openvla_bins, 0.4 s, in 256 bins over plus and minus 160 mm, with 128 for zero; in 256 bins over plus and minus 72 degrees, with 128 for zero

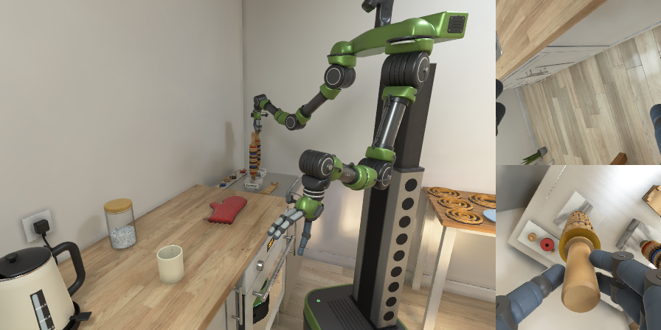R 67 -254 1957, 1 96 28, 31 26 -92, 19, tips 0 -19 145, 12 18 146, -12 17 146. L 115 218 744, -54 82 -18, 60 52 61, 126, tips 0 75 145, 12 -74 147, -12 -74 147. Base. Camera 1513, -1 -96 -28

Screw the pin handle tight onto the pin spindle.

130 131 128 129 195 147 2 128 137 124 128 121 125 128 122 126 128 128 128 128 128 128 255 128 128 128 128 128 128 128 128 128 128 128 128
